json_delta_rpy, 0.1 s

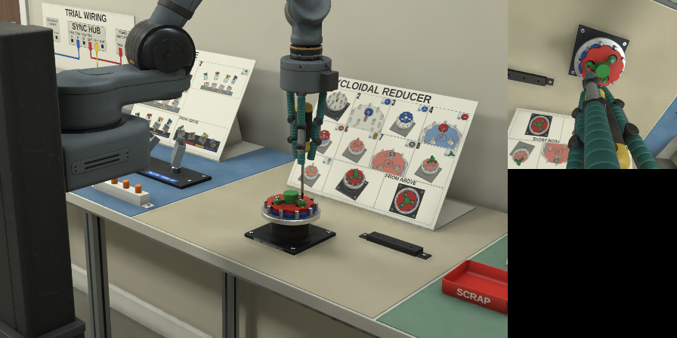R 487 -137 190, 0 0 -100, -86 51 0, 26. Base. Camera -650 -1079 655, 69 65 -32, 69 -72 1

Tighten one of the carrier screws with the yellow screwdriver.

{"arm": {"rotation": {"roll": 0.1, "pitch": -0.2, "yaw": -12.7}, "grip": 0.00}}
